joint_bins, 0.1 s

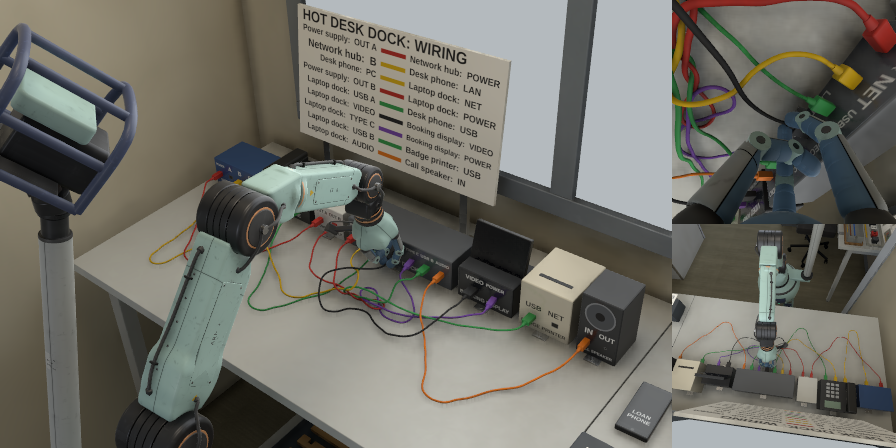R joints -5 19 83 -3 49 7, 610 41 41, 28 0 -96, 96 -1 28, 15, tips 0 28 102, 9 4 148, -7 5 148. Torso joints 41. Base. Camera -504 -884 1179, 59 56 -58, 65 -76 -7

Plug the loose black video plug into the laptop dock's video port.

128 129 127 128 129 128 24 128 128 128 129 126 126 118 121 128 128 128 128 128
